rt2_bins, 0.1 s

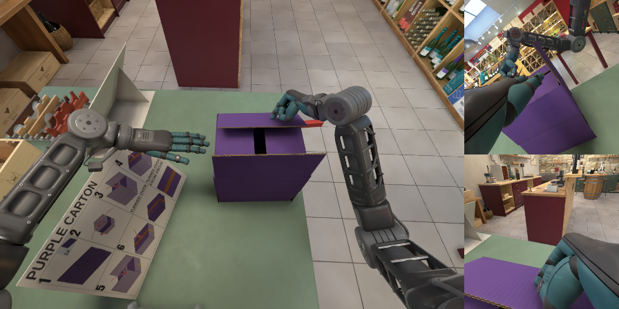R 564 -331 275, 25 51 -83, 91 -42 2, 0, tips 21 44 80, 18 46 124, 6 43 74, -10 40 67. L 562 -10 241, -8 -30 -95, 29 91 -31, 29, tips 56 -104 75, 27 -143 96, 4 -153 102, -18 -145 97. Base. Head -25 58. Camera 223 -29 755, 48 -22 -85, -42 -91 0

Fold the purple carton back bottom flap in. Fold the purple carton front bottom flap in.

0 128 128 125 129 130 137 255 128 128 128 128 128 128 128 128 128 128 128 128 119 138 131 129 127 132 177 128 128 128 128 128 128 128 128 128 128 128 128 128 128 128 128 128
